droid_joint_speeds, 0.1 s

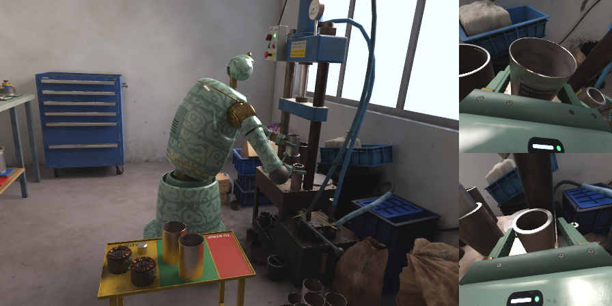R joints 55 33 -77 109 -24 -79 -66, 623 -108 565, 98 8 -20, 9 -100 1, 87. L joints 75 44 -70 106 8 -29 -110, 709 92 663, 78 -57 -27, -58 -81 1, 84. Torso joints 37. Base. Camera -397 -1532 1141, 36 89 -28, 93 -36 5

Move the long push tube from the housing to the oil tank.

[-0.29, 0.05, -0.25, 0.45, -0.12, -0.57, 0.12, 0.21, -0.02, -0.03, 0.00, -0.03, -0.02, 0.01, 0.00, 0.33, 0.005, 0.000, 0.000, 0.00]
